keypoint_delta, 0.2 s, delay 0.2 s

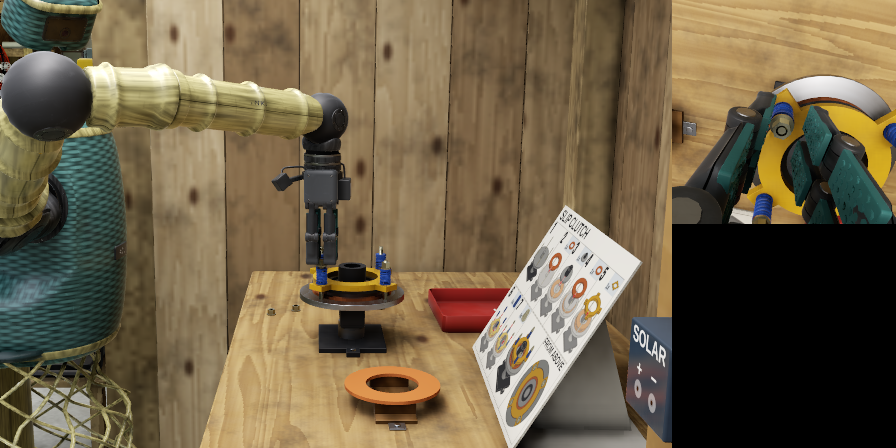R -21 333 1469, 0 100 -1, 8 1 100, 26. Base. Camera 512, 0 19 98, 100 -1 0

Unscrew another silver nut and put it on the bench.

R501501498488500509510499495 B500500500
